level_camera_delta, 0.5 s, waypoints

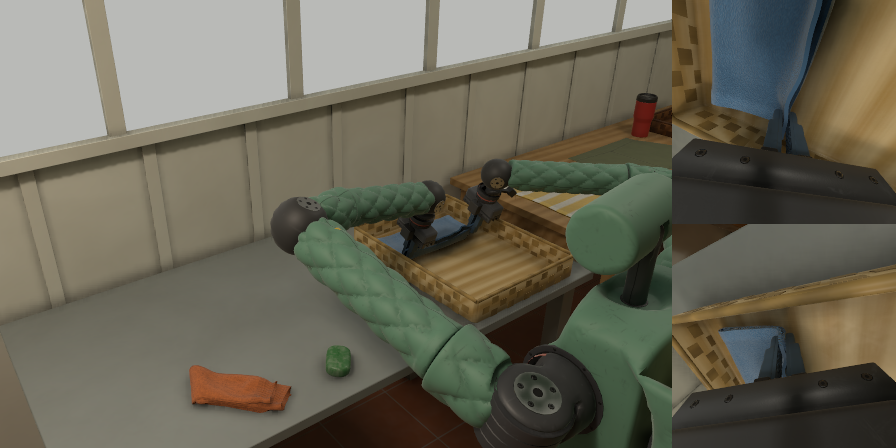R 397 892 1711, -20 94 28, 55 34 -77, 7. L 188 893 1564, -20 94 27, 55 33 -77, 7. Base. Camera 932, -1 46 89, 100 2 0

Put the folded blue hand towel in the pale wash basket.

R505484492499500499525 L506483491500501500525
